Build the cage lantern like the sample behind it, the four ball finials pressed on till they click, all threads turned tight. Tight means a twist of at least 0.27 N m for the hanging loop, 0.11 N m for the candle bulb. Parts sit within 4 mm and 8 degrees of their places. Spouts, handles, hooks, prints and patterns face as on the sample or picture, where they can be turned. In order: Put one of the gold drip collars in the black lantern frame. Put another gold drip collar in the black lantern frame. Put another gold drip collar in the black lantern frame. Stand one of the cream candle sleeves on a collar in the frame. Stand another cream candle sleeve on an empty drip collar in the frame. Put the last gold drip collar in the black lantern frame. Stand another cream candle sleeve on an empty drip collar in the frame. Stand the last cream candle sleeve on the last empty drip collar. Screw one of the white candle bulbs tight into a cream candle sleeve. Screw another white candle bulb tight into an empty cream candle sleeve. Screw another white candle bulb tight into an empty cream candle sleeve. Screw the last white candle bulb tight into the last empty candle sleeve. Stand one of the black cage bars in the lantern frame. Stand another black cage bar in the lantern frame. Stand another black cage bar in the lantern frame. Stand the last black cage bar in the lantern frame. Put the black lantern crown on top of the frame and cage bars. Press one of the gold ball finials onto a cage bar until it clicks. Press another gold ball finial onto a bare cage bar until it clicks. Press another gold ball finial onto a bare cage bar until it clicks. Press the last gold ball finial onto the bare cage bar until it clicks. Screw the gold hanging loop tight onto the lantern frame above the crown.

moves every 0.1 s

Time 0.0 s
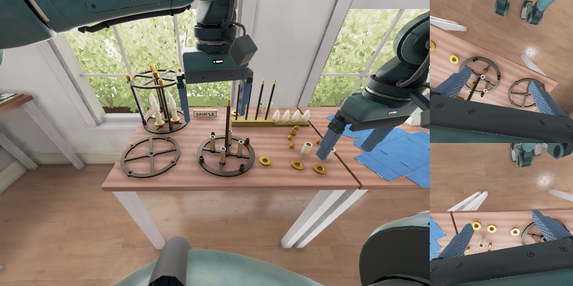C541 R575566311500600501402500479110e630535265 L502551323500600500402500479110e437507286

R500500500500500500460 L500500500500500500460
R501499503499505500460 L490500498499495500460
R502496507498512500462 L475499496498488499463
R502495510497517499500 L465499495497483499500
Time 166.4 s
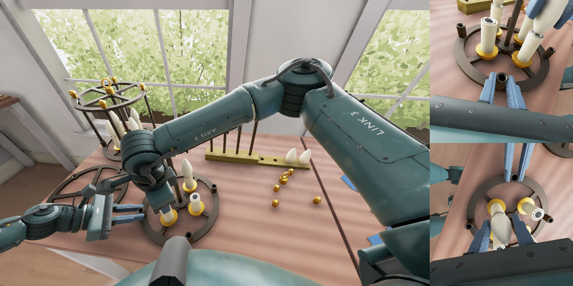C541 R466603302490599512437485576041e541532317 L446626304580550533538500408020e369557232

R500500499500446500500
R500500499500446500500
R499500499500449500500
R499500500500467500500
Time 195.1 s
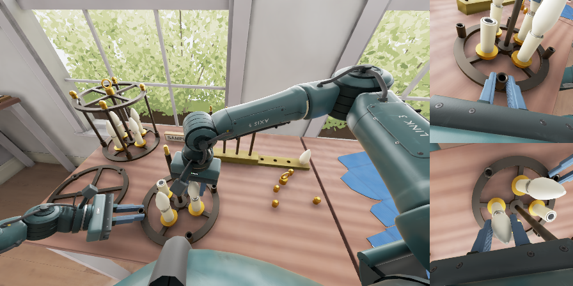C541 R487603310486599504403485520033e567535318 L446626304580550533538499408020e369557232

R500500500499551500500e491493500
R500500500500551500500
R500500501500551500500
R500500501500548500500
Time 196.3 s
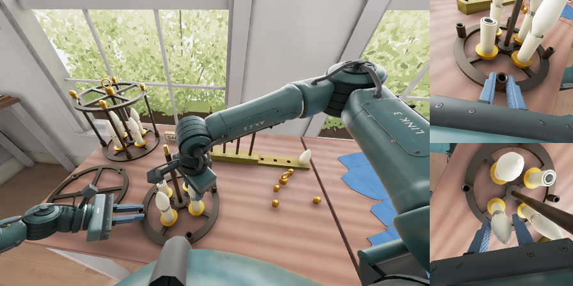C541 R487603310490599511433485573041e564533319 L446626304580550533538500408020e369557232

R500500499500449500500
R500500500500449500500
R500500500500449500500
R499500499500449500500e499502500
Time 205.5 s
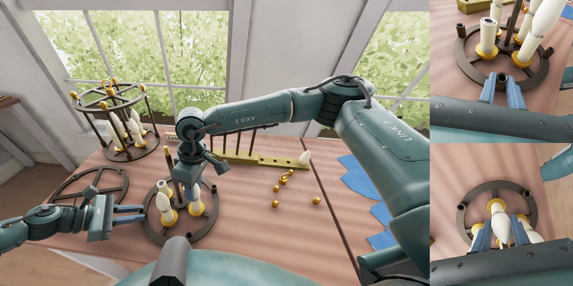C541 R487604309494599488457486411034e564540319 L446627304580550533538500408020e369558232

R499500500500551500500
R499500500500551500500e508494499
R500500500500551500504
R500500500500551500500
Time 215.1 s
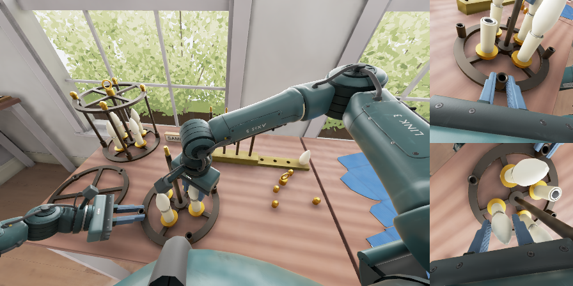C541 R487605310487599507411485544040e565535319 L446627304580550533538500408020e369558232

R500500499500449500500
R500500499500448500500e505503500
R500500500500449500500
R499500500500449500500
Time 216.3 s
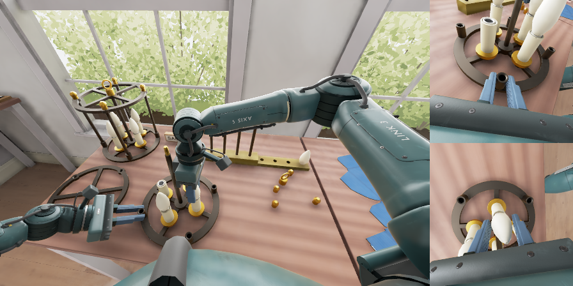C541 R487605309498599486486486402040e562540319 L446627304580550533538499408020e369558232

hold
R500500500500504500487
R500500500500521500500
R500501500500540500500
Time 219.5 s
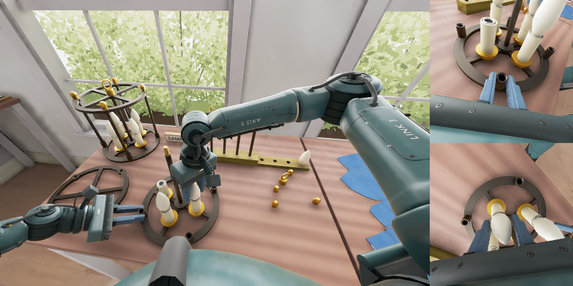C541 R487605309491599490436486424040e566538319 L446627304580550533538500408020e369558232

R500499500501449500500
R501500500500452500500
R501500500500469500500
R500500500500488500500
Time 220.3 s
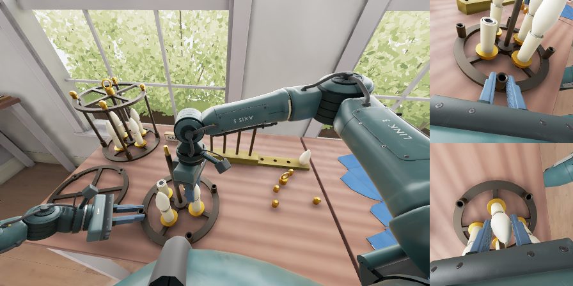C541 R487605309495599487467486407034e562538319 L446626304580550533538499408020e369557232

R500500500500551500500
R500500500500552500500
R500500500500552500500
R500500500500552500493
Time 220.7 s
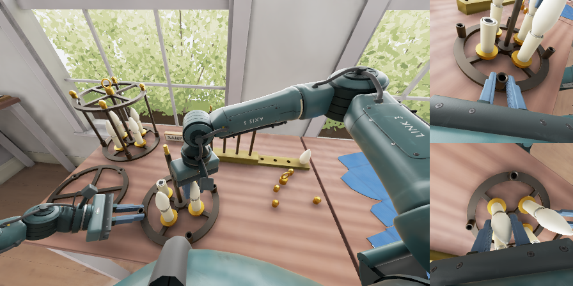C541 R487605310487599495412486455033e566536319 L446626304580550533538499408020e369557232

R500500499500551500504
R500500499500551500500
R500500499499551500500
R500500499499551500500
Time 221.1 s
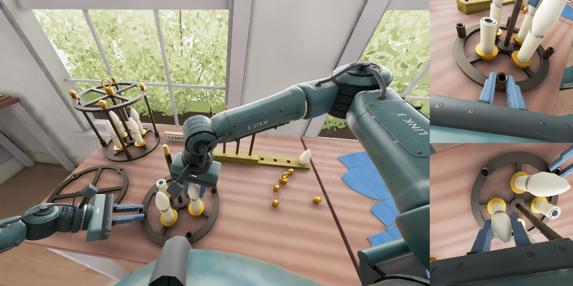C541 R487605310486599505405485528033e566534318 L446626304580550533538499408020e369557232

R500500499500551500500
R500500499500552500500e488494501
R500501500500551500500
R500501500500548500500
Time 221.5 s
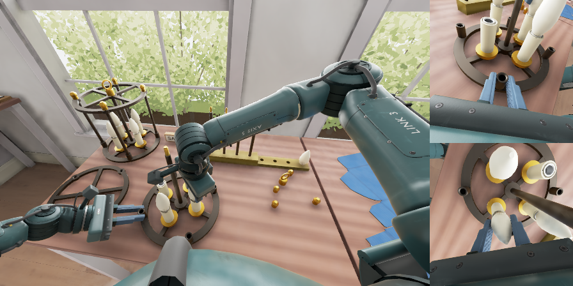C541 R487606310493599513450485585033e562533319 L446627304580550533538499408020e369558232

R500500500500492500500 L500500500500500500500
hold
hold
R500500500501499500504
hold
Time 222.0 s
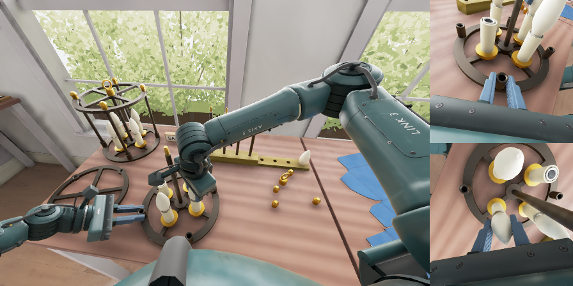C541 R487606310492599512437485576032e563534319 L446627304580550533538499408020e369558232

R500500500500499500510
R500500500500500500508
hold
hold
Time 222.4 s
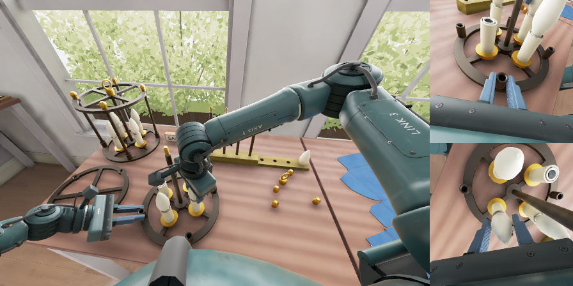C541 R487606310492599512437486576040e563534319 L446627304580550533538499408020e369558232

R500500500501496500500
R499500500500480501500
R499500500500463501500
R499500500500455501500e509500499
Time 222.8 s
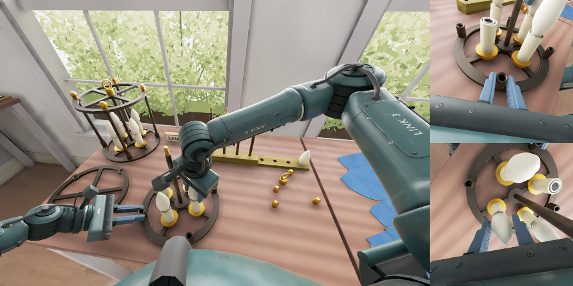C541 R487606310488599509418485556040e565535319 L446627304580550533538499408020e369558232

R499500499500456500500
R499500500500472500500
hold
hold
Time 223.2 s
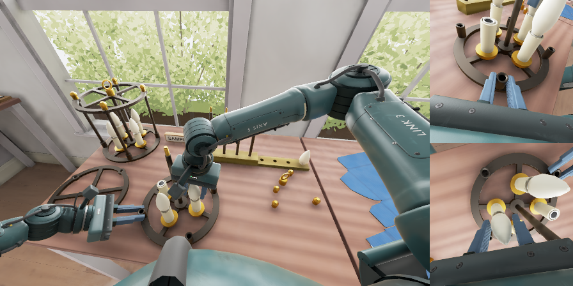C541 R487606310485599504403485517040e566535319 L446627304580550533538499408020e369558232

hold
R501500500500500500486
hold
hold
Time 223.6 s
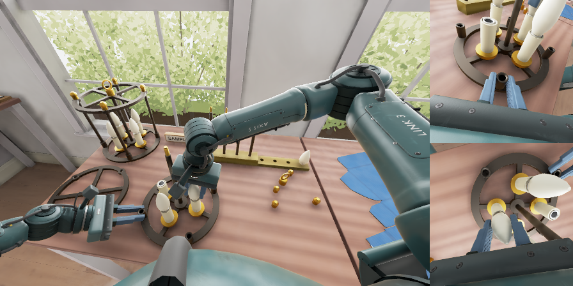C541 R487606310485599503403485517033e567535318 L446627304580550533538499408020e369558232

hold
R500500500500512500500
R500500500500532499500
R500500500500535499500
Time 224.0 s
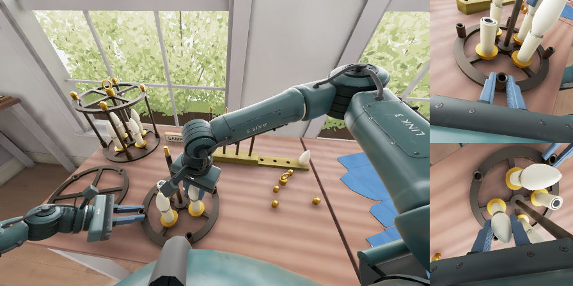C541 R487606310487599508411485544033e566535319 L446627304580550533538499408020e369558232

R500500500499520500500
hold
hold
R500500500500501501514
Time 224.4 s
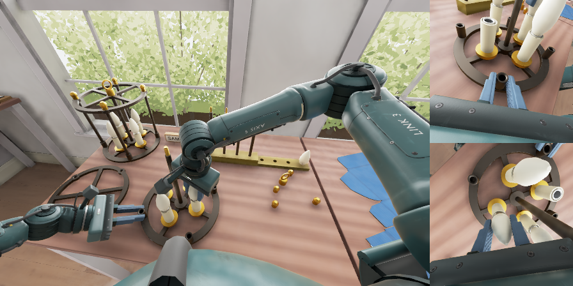C541 R487606310489599508415486552032e564534319 L446627304580550533538499407020e369558232

hold
hold
R500500500500501501500
hold
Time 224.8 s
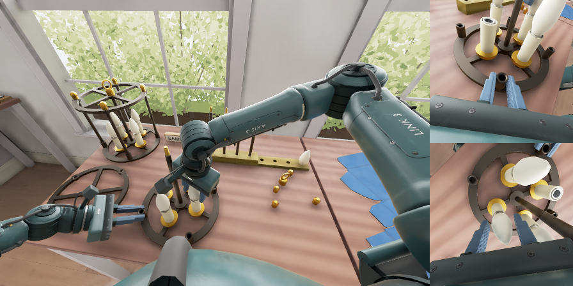C541 R487606310488599508416485552046e565535319 L446627304580550533538499407020e369558232

hold
R500498500
R500485500
R502472502500501500500
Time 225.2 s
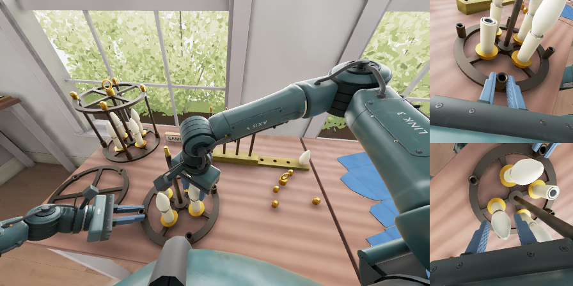C541 R487602310488599508416485553046e565533318 L446627303580550533538499407020e369558232

R516469508499504498500
R532475515497507496500
R543485520497507496500e539490489
R548494522497506497500
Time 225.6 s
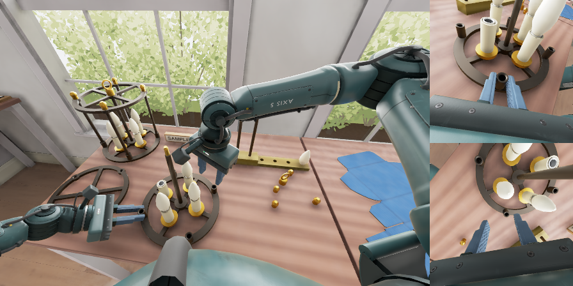C541 R502592317493600506421490560046e577528315 L446627304580550533538499407020e369558232

R549499522497506497500
R550502523498507497500
R549503522498507497500
R550504522498507497500
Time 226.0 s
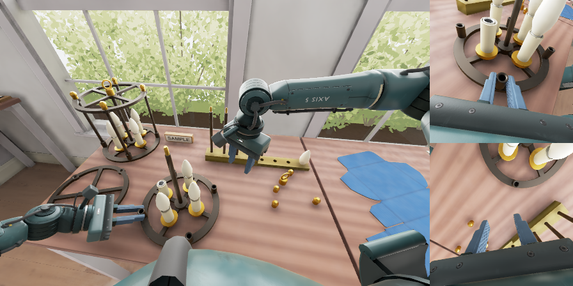C541 R523593326497600503427496568046e595530308 L446627304580550533538499407020e369558232

R550505522498508497500
R550505521498508497500e528504480
R550506521498508497500
R549505522498508498500
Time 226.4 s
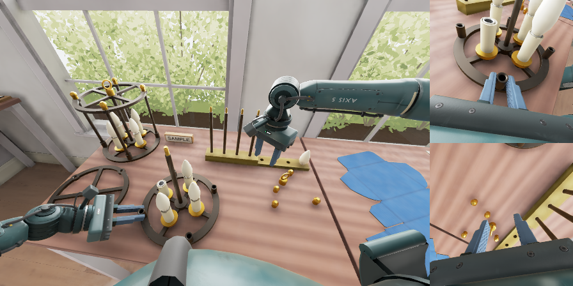C541 R542595334500600500434500575046e608533299 L446627304580550533538499407020e369558232

R550506522497509498500
R550505522497509498500
R550505522498508498500
R549505522498508498500
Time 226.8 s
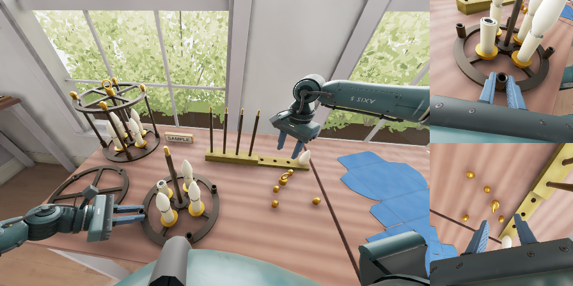C541 R567598344502600494446506584046e615536293 L446627304580550533538499407020e369558232

R550505522498509498500e506501493
R549505522498508498500
R549507522498508497500
R546512520497509497500
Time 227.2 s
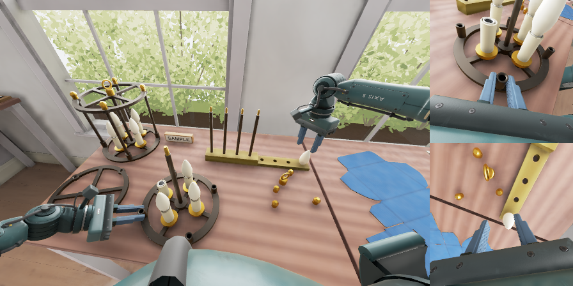C541 R588601353504599490457511590046e616537291 L446627304580550533538499407020e369558232

R533518514497507498500
R519521508498505499500
R507515503
hold
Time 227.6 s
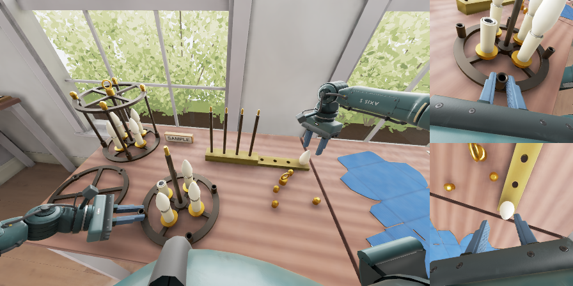C541 R595608356504599487463514592046e615540293 L446627303580550533538499407020e369558232

hold
hold
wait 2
R498509502500499499500
R496520504499499498500
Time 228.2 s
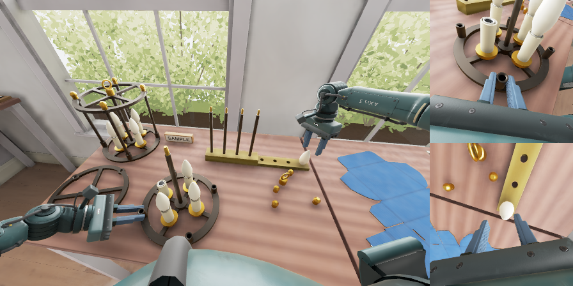C541 R595609356504599487462514592046e614540294 L446627304580550533538499407020e369558232

R497527503
R499528501
R500527499e497507504
R500522500e496505504
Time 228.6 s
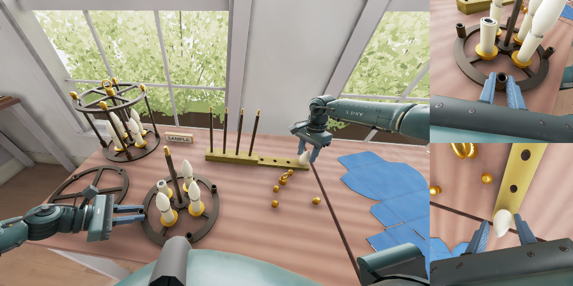C541 R594619357506599486462515591046e612544297 L446627304580550533538499407020e369558232

R500512500e498502502
hold
R500500500
hold
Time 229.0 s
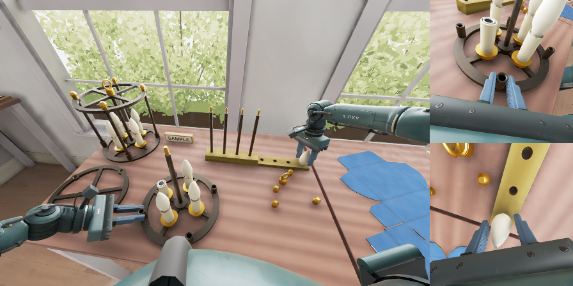C541 R594624357506599486462515591046e611544297 L446627304580550533538499407020e369558232

R500500500500500500480
hold
hold
hold
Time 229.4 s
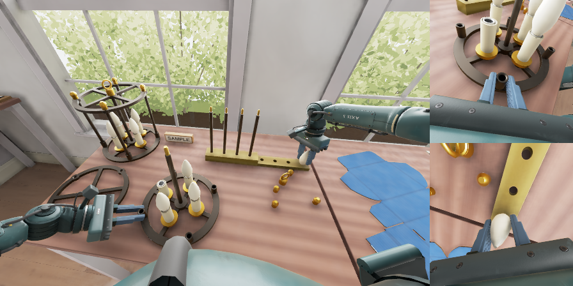C541 R594624357506599486462515591033e611544297 L446627304580550533538499407020e369558232

hold
hold
R498485499500498500500
R493469498500496500500
R480462494500491500500
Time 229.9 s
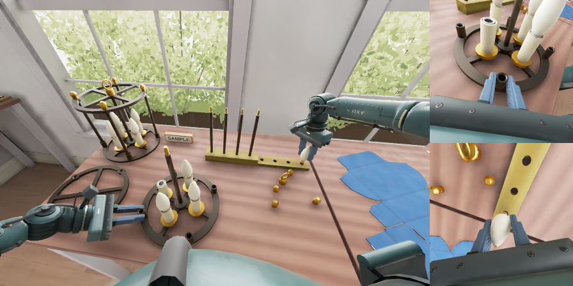C541 R593617356506599487460515590033e612542296 L446627304580550533538499407020e369558232

R467464490500486500500
R459465488500484500500
R457467487499484500500
R455470487499484500500
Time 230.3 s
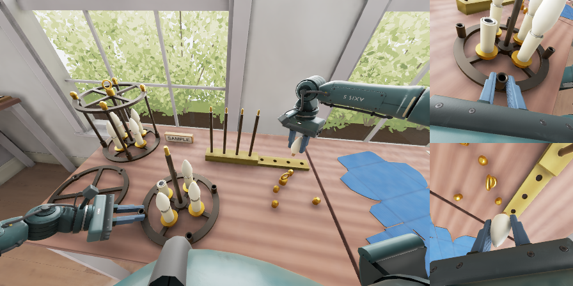C541 R574600351510599489438515577033e612537296 L446627304580550533538499407020e369558232

R454472488499484500500e486485511
R454473489500484500500e483485513
R453474489500484500500e480485514
R451476490499485500500
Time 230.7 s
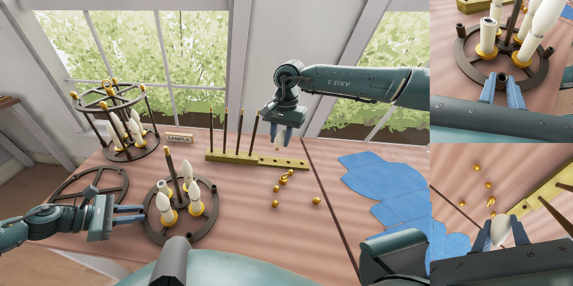C541 R554589347512599492422515561033e605531301 L446627304580550533538499407020e369558232

R450478491499486500500
R449480493499486500500
R449482494499486500500
R448483496500487501500
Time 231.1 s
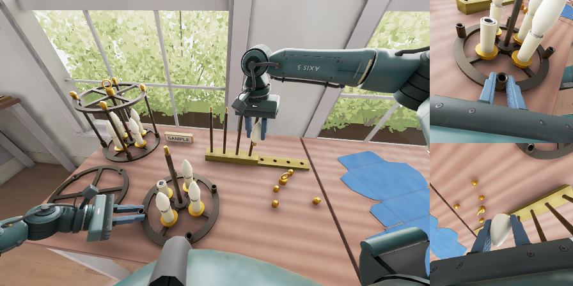C541 R532580344514599493411516543033e591526309 L446627304580550533538499407020e369558232

R447485496500487501500e459488514
R447488495499487500500e456489512
R447491494500486500500e455492510
R446494491500485501500e455495508
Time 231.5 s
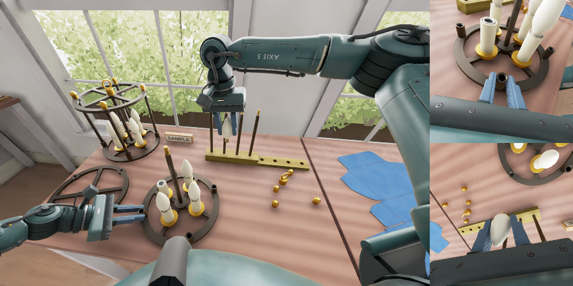C541 R509575341515599496404516524033e572522315 L446627304580550533538499407020e369558232

R446496488500484501500
R447499485500484500500
R448503483500483500500
R450507481501483500500
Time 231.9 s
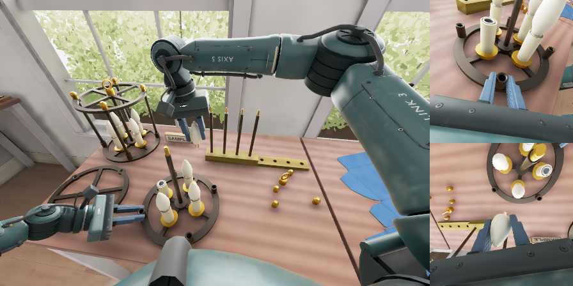C541 R487576335516599499401516499033e552522316 L446627304580550533538499407020e369558232

R451509478501482501500
R452514477501482501500
R454521478501482500500
R461530482500483500500
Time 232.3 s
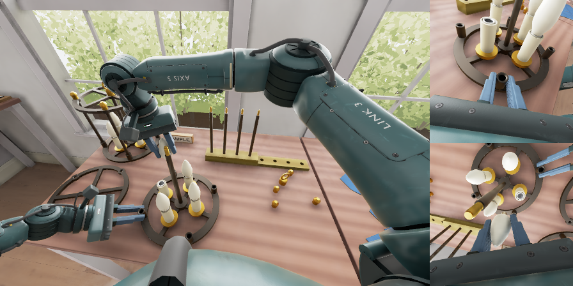C541 R469581326516599504404516477033e534525314 L446627304580550533538499407020e369558232

R469537485500485500500
R481537491500491501500
R492532496501495501500e492513499
R499518499
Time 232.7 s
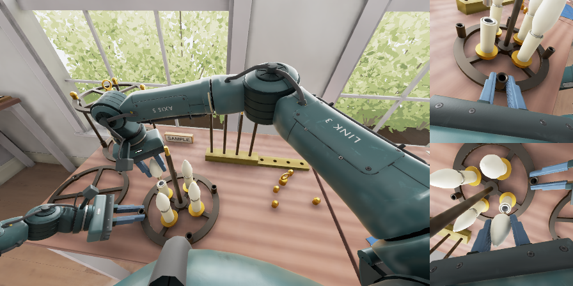C541 R459598322515599507409516462033e525533312 L446627303580550533538499407020e369558232

R500506499
hold
hold
R501504499498500500500
R501509498497500500500
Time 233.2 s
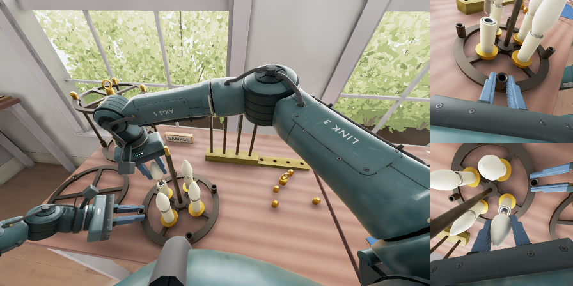C541 R459599322514599505409515462033e525534312 L446627304580550533538500407020e369558232

R501511499
R500509499499500500500
R500509499
R500508500
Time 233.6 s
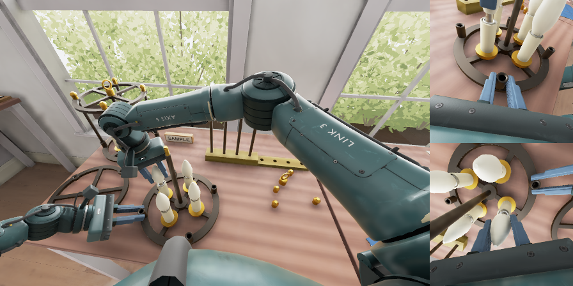C541 R460603321514599504409515462033e525536312 L446627304580550533538500407020e369558232

R500505500
hold
hold
R500502499500522500500
R500502499500545500500
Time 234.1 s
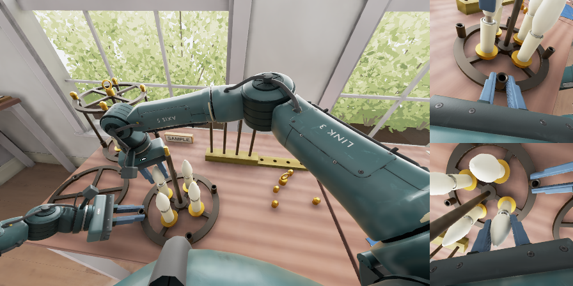C541 R460604322514599502405514472033e525537313 L446627304580550533538499407020e369558232

R499502499500555500500
R499502499501555500500
R499502499501555500500
R499501499500555500500
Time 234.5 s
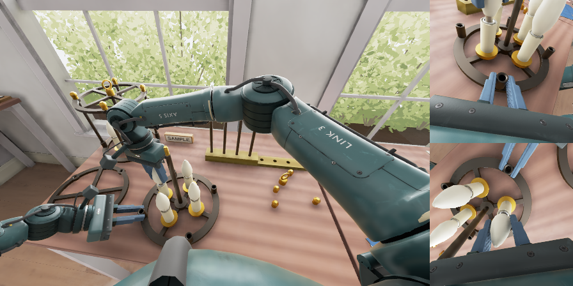C541 R460604321512599491414515549033e525538313 L446627304580550533538499407020e369558232

R499501499500555500500
R499501499500555500500e510496504
R499501500500554500500
R499501500500554499500
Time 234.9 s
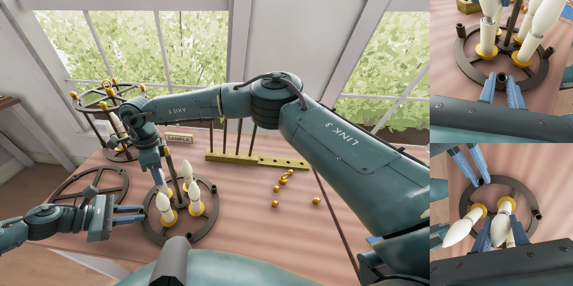C541 R459604321502599485476515596033e530537315 L446627304580550533538500407020e369558232

R499501500500554499500
R500501500500555499500
R500501500500554499500
R500501500499551499500e508486500
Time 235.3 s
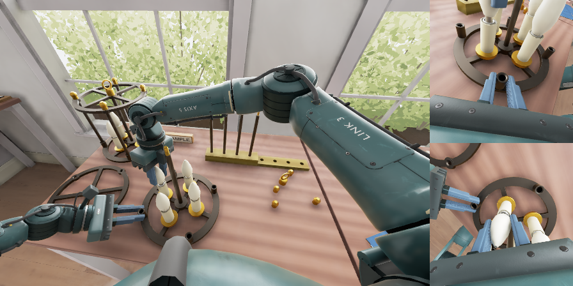C541 R459604321492599488552515584033e535534316 L446627304580550533538500407020e369558232

R500501500499532500500
R500501500500512500500
hold
R500501500499500500500
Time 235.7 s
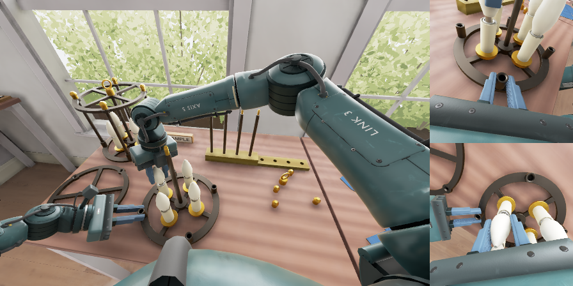C541 R459604321489599490574515566033e536530316 L446627304580550533538499407020e369558232

hold
hold
R500501499500477500510
R501501499500455500508
